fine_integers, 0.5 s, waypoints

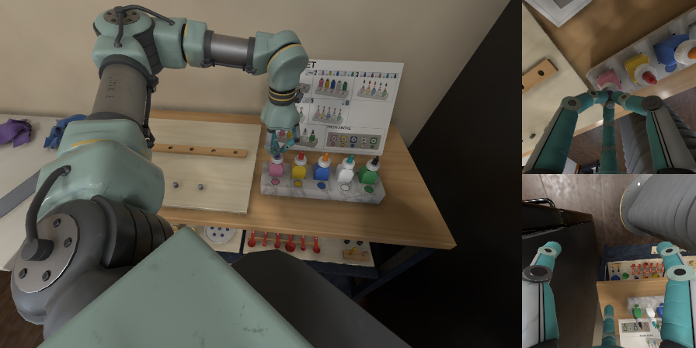R 335 -254 1122, 0 0 -100, 0 100 0, 142, tips 0 -82 147, 71 41 147, -71 41 147. L 453 308 998, 0 0 -100, 57 -82 0, 10, tips 0 13 145, 10 -4 145, -13 -8 145. Base. Head 41 49. Camera 84 51 1401, 50 43 -75, 65 -76 0
33459,-25382,112210,-3,-31402,52,14210,0,-8185,14667,7071,4081,14674,-7071,4081,14674,45255,30814,99839,29928,9422,5,998,0,1329,14511,989,-411,14547,-1268,-794,14550,0,0,0,7123,8492

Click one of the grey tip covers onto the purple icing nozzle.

33509,-25360,112191,-4,-31401,61,14210,0,-8180,14669,7068,4080,14675,-7068,4079,14675,42391,33081,103278,29937,9427,3,3983,0,2701,14556,2364,-1318,14582,-2431,-1417,14601,-5,-11,2,7098,8494
